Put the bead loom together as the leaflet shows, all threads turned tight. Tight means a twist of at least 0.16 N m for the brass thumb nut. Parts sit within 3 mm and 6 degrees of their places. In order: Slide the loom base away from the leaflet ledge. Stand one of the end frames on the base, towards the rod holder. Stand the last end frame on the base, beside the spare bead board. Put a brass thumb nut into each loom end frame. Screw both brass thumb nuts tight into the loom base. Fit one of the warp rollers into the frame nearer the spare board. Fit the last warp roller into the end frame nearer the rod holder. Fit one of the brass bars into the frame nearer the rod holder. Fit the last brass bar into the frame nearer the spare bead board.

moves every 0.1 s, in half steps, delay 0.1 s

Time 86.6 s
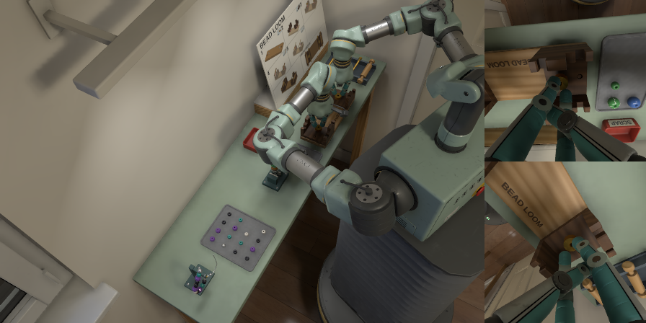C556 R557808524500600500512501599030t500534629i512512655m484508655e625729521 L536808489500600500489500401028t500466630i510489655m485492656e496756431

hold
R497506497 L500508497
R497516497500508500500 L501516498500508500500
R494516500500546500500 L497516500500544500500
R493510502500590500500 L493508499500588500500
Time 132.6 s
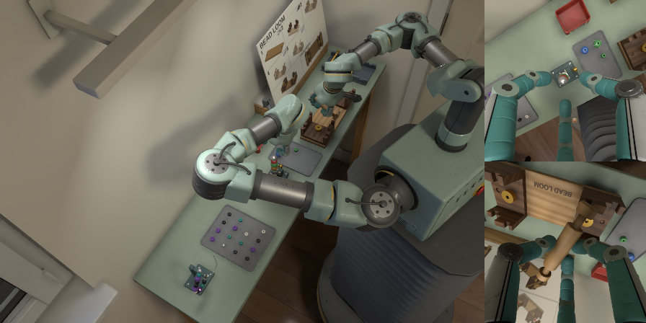C556 R536794491498595530431520431020t500478647i512511645m488511644e592731510 L493770443477593530554487583042t500529647i525486647m475486646e464703368

R467542453506476456500 L421458401489498509500e506492379
R484538473503482471500 L429462408489498509500
R493532486500486482500 L438466418491498508500
R497524495498490490500 L452472436494498508500
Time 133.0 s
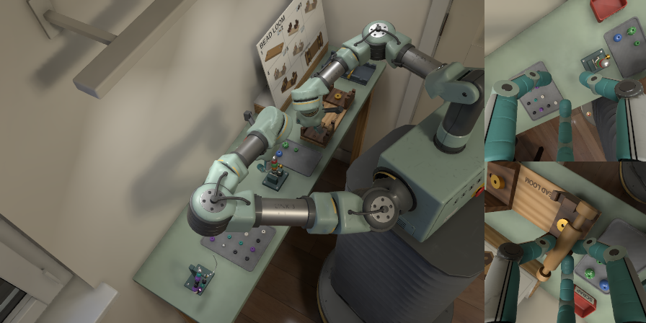C556 R531801483518592535448539424020t500478647i512511645m488511644e577731500 L479764426472593524554494584042t500529647i525486647m475486646e465702347

R500518497500492494500 L465480454495498506500
R501512498 L481488473
R501504498
R503500500500500500500
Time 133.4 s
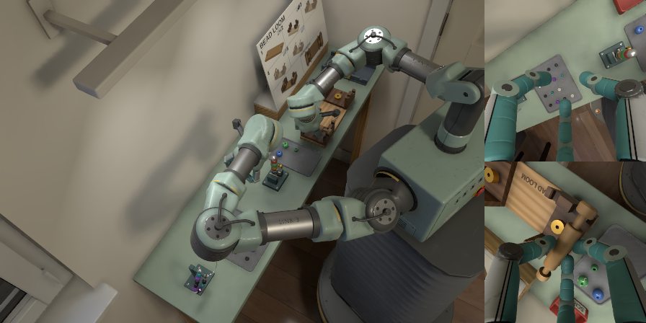C556 R530805483521591535454541421020t500478647i512511645m488511644e576732499 L473761418470593521553498585042t500529647i525486647m475486646e466704340

hold
hold
R503496500
hold
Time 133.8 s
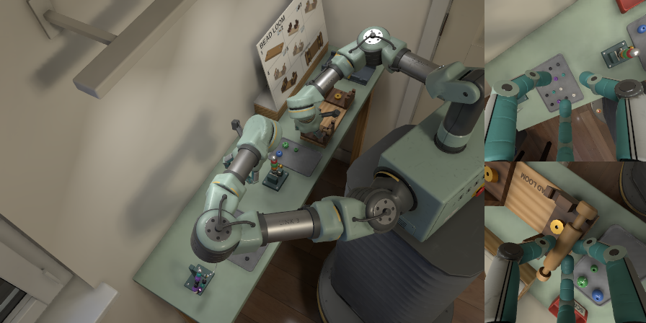C556 R530805483521591535453541421020t500478647i512511645m488511644e576732499 L473761418469593521553498585042t500529647i525486647m475486646e466704340

R504496501 L506496502
hold
R506496502
hold
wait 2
